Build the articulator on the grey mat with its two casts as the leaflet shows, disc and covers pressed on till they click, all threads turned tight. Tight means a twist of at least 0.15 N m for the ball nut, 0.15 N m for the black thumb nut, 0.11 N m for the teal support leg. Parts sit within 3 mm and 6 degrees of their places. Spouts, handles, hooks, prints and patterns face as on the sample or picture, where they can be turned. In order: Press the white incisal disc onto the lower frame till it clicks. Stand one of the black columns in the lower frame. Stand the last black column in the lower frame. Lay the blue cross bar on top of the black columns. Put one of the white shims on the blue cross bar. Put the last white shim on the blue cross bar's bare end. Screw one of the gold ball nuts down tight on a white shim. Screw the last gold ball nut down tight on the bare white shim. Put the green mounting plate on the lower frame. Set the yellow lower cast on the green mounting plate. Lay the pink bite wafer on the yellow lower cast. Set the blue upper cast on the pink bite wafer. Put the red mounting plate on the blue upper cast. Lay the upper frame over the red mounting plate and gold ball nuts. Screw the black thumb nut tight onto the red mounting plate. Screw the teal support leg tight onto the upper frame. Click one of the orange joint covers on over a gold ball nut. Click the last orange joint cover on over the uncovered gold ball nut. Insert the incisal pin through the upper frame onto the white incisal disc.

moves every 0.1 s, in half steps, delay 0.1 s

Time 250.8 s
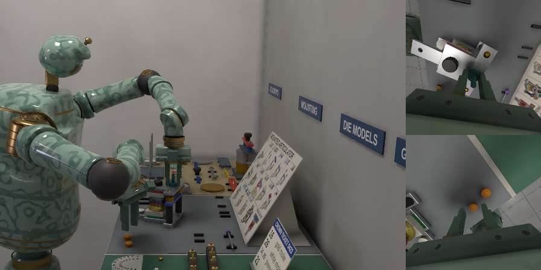C511 R454636579501600499455500411035e452577507 L483614620500600500599500488024e458538685

L500500500500606498500
L500500500500606498500
L500500500500606498500
L500500500500606498500
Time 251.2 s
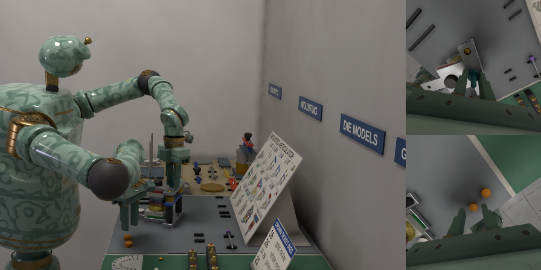C511 R454636579501600499455500411035e452577507 L483614620499600500561500420024e458538684

L500500500500606498500
L500500500500606498500
L500500500500606498500
L500500500500606498500
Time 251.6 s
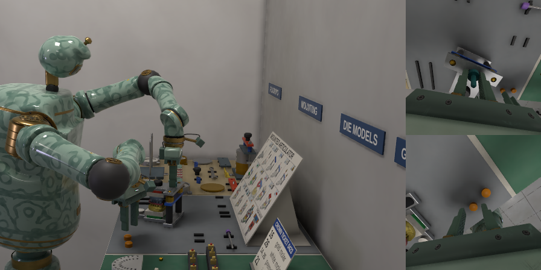C511 R454636579501600499455500411035e452577507 L483614621499600500485500401024e458538684

L500500500500606498500
L500500500500606498500
L500500500500606498500
L500500500500604498500
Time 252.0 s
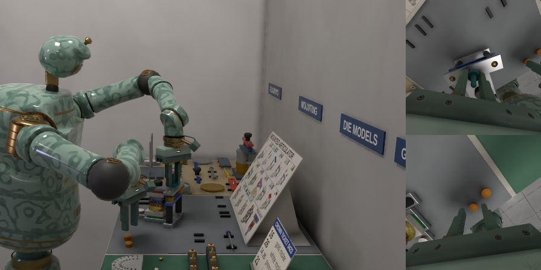C511 R454636579501600499455500411035e452577507 L483614621500600500419500442024e458538684

L500500500500606498500
L500500500500606498500
L500500500500606498500
L500500500500606498500
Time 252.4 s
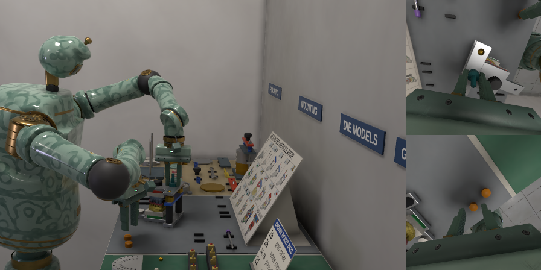C511 R454636579501600499455500411035e452577507 L483614621500600500402499518024e458538684

L500500500498606498500
L500500500498606498500
L498502500500606498500
L498502498500606498500
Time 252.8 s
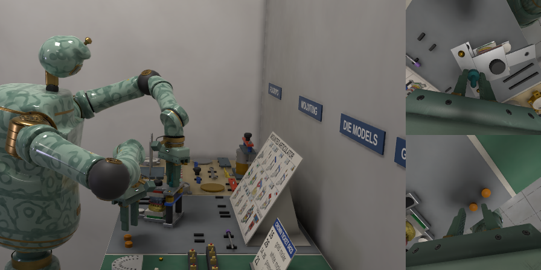C511 R454636579501600499455500411035e452577507 L483614621500600500444500583024e458538685

L498500500500606500500
L498500500500606500500
L498500500500602500510
L498500500500570500500
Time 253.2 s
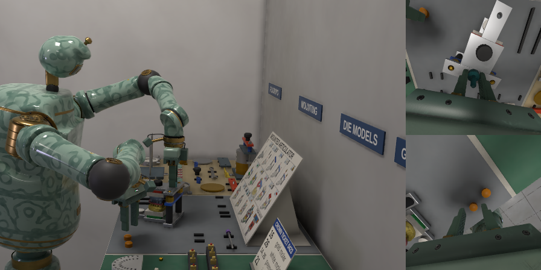C511 R454636579501600499455500411035e452577507 L483615621500600500521500598024e458538684

L500498500500526500500
L500498500500468500500
L500498500500422500500
L498500500500400500500
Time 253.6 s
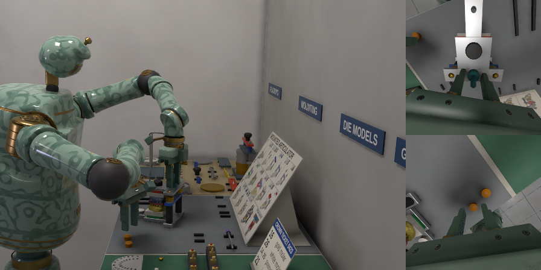C511 R454636579501600499455500411035e452577507 L483615621500600500540500592034e458538684

L498500500500394500500
L498500500500394500500
L500498500500394500500e498494496
L500498500500394500500
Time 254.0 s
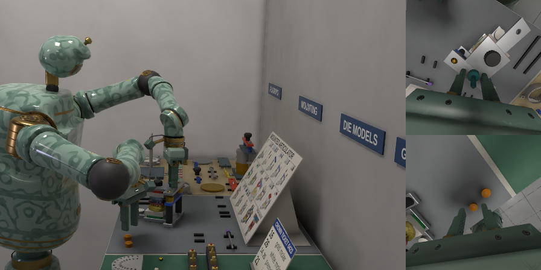C511 R454636579501600499455500411035e452577507 L483615620500600500465500594034e458538685

L500498500500394500500
L498498500500394500500
L498500500500394500500
L498500500500394500500
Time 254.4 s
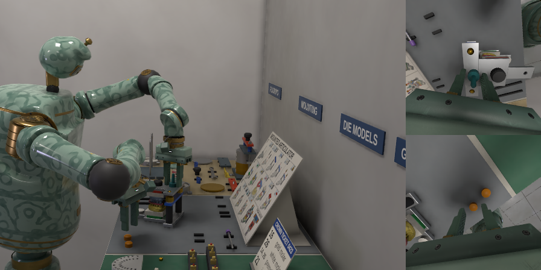C511 R454636579501600499455500411035e453578507 L483615620500600500408500540034e458537684

L500498500500394500500
L500498500500394500500
L500500502500396500500
L498500502500396500500
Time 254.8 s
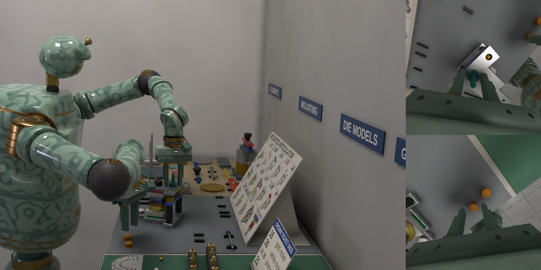C511 R454636579501600499455500411035e453578507 L483614620500600500408500461034e458538684

L498498500500394500500e498494498
L498498500500392500500
L500500500500394500500
L500500500500394500500
